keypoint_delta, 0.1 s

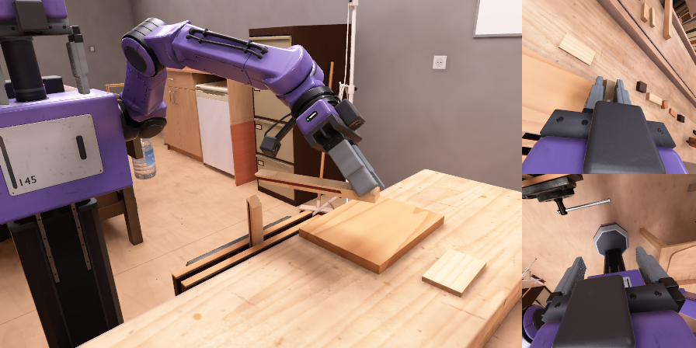R -315 61 536, 0 100 0, -77 0 -64, 94. L 132 195 449, 41 62 -67, -52 -44 -73, 23. Camera 318, -2 36 93, 100 5 0

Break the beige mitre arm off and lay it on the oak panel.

R500500500 L509500511546515540525500534
